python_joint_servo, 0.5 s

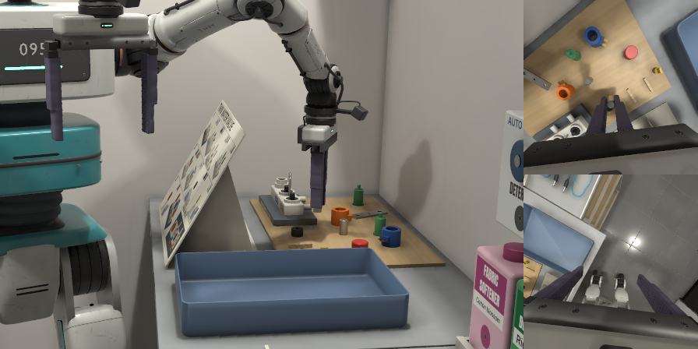R joints 116 6 -91 76 115 -97 72, 440 23 332, 0 0 -100, 0 -100 0, 128. L joints 117 19 112 114 76 53 100, 195 573 94, 1 0 -100, 69 -72 0, 17. Torso joints 383. Base. Camera 1617 -382 566, -84 48 -24, 49 87 2
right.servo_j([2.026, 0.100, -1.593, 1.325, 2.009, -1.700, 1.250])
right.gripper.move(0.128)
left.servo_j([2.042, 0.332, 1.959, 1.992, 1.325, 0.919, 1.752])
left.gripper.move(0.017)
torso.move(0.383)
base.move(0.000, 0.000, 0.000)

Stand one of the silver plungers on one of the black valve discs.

right.servo_j([2.024, 0.101, -1.594, 1.327, 2.007, -1.699, 1.251])
left.servo_j([2.171, 0.567, 1.733, 2.035, 1.277, 0.925, 1.161])
left.gripper.move(0.000)
torso.move(0.384)
